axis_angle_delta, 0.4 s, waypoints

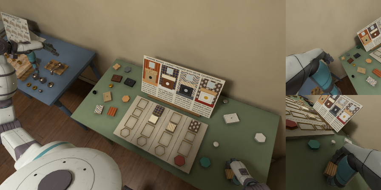R 461 -434 27, 0 -1 -100, 88 48 0, 49, tips 21 23 153, 34 92 155, 9 93 155. L 439 673 484, 0 0 -100, -100 0 0, 119, tips 21 14 152, 34 -129 154, 9 -130 154. Base. Camera 160 -197 1143, 41 35 -84, 49 -86 -13

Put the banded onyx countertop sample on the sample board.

right position: 0.0 0.0 0.4; rotation: -0.02 -0.04 1.00 0.2; gripper: 2.9; thumb: 0.2 2.9 -0.7; index: -0.1 -1.7 -0.3; middle: -0.1 -1.6 -0.5
left position: 0.0 0.0 0.0; thumb: 0.0 0.0 0.0; index: -0.1 0.0 0.0; middle: 0.0 0.0 0.0
base: 0.0 0.0 0.0
